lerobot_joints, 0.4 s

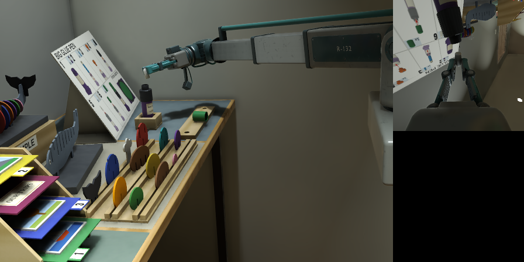R joints 47 82 214 214 83 -95 -86, 796 -475 185, 65 75 -11, -72 66 21, 12. Torso joints 681. Base. Camera 259 1172 540, 22 -92 -32, -98 -21 -7
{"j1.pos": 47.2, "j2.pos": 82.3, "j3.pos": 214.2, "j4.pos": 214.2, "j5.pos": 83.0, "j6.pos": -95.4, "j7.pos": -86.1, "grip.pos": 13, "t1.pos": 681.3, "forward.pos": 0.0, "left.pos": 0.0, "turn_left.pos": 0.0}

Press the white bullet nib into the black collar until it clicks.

{"j1.pos": 46.5, "j2.pos": 80.1, "j3.pos": 215.2, "j4.pos": 215.2, "j5.pos": 88.9, "j6.pos": -96.4, "j7.pos": -100.1, "grip.pos": 0, "t1.pos": 681.3, "forward.pos": 0.0, "left.pos": 0.2, "turn_left.pos": 0.0}
